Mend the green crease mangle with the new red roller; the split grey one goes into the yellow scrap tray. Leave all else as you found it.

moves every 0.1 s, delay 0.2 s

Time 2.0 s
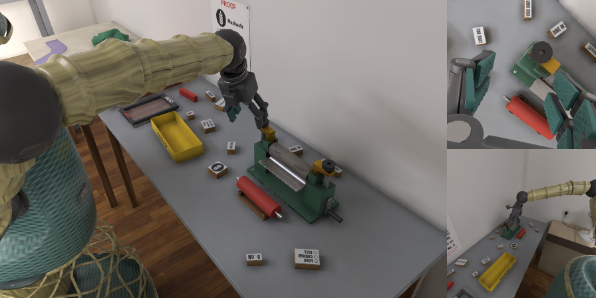C538 R512627452519595525585496448069e437548336

R511495510487493508500
R509496508489493508500
R507497506492495506500
R504498504495497504500
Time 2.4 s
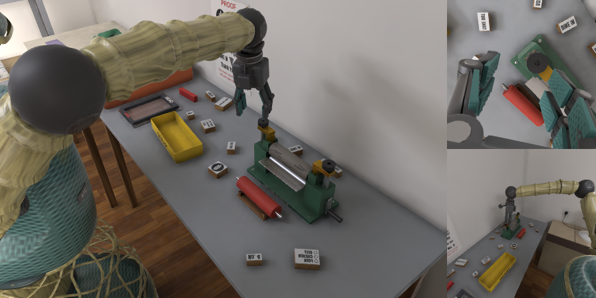C538 R517624456505600507591498459062e445550353

hold
R500500500499500500497
hold
hold
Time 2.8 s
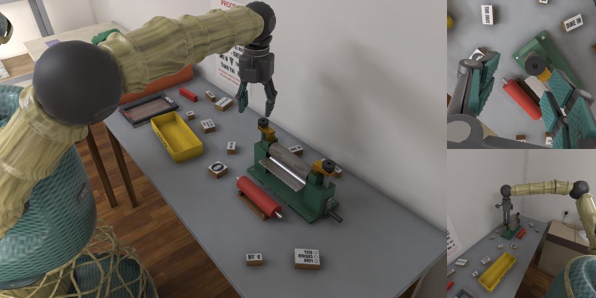C538 R518624458500600500593500463062e449552361

hold
hold
R509505501
R517512501500500500483
R514520501e509509506
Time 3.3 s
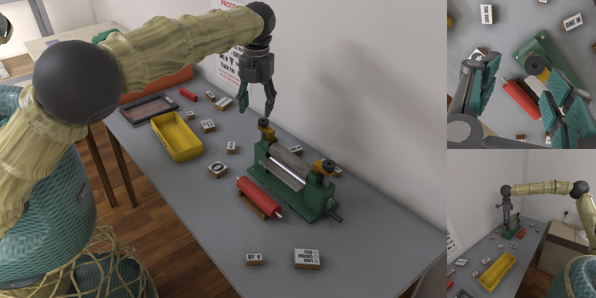C538 R518624458500600500593500462059e449552361

R506524501e506506502
R500520501
R500516500
R500510499
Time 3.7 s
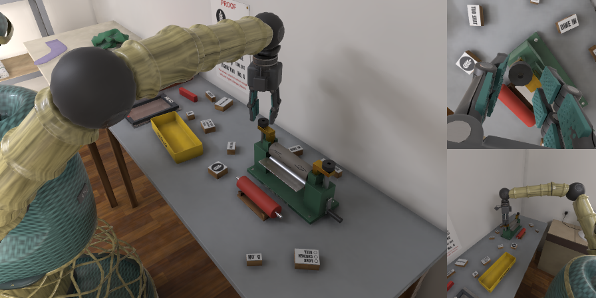C538 R523633458500600500593500462042e453556363

hold
hold
R500499501500500500478
hold
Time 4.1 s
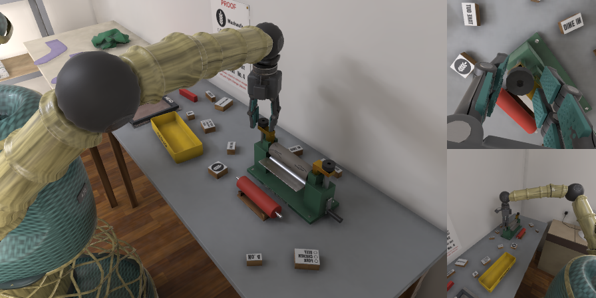C538 R523636458500600500593500462042e454557363

R500500500
hold
hold
R501500499500500500491
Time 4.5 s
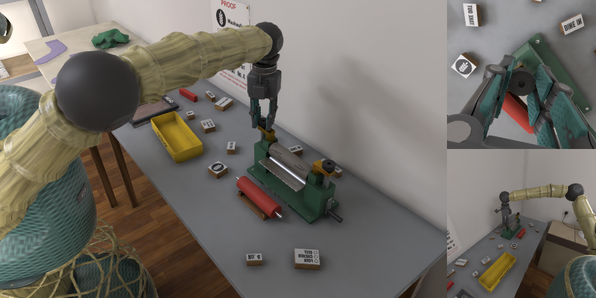C538 R523636458500600500593500463028e454557363

hold
hold
R501500499500489499500
R501500499500475499500
R501500499501462499500
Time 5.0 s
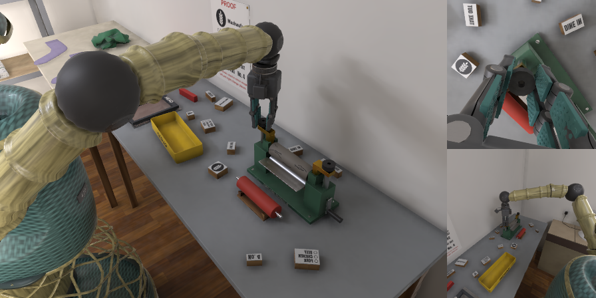C538 R523636458500600500593500463027e454557363

R501500499501452499500e512518487
R501500499501446499500
R500500499501445499500
R500500499501446499500
